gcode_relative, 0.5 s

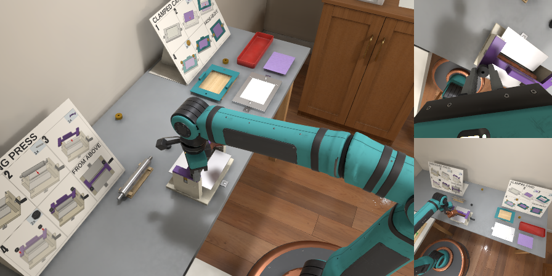R 504 -30 927, 0 0 -100, 68 -73 0, 25. Camera 176 519 1795, 31 -59 -75, -89 -46 -1

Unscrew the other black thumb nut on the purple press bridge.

G91 G1 X-0.1 Y-0.1 Z0.1 A0.1 B0.1 C58.7 S0.3
